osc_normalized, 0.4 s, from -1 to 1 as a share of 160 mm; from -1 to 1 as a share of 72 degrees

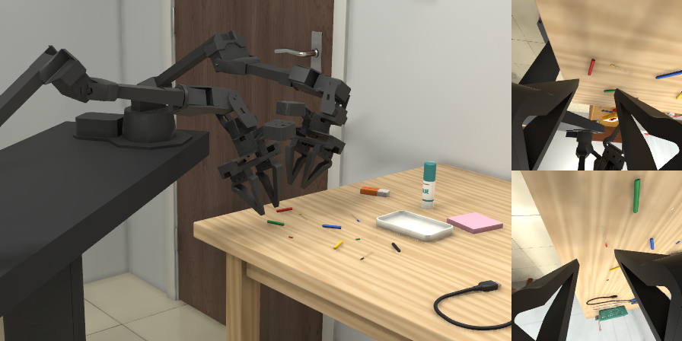R 504 -51 64, 43 -10 -90, 33 94 6, 45. L 520 119 64, -31 -42 -85, 73 -68 7, 45. Camera 861 -1506 548, -24 93 -27, 97 26 1

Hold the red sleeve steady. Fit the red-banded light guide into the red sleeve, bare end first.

[0.123, 0.023, -0.100, -0.002, 0.001, 0.003, 0.58, -0.093, -0.052, -0.132, 0.001, 0.005, -0.010, -0.36]
